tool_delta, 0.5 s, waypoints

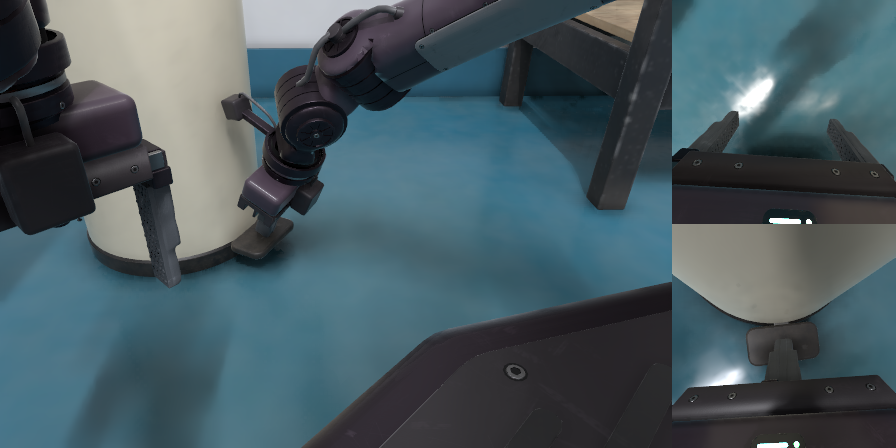R -93 353 567, -32 88 34, 47 -16 87, 0. L -156 198 225, 0 100 0, 70 0 72, 110. Camera 402, 0 53 85, 100 0 0

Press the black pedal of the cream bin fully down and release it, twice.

R514512430501500499537 L500500500
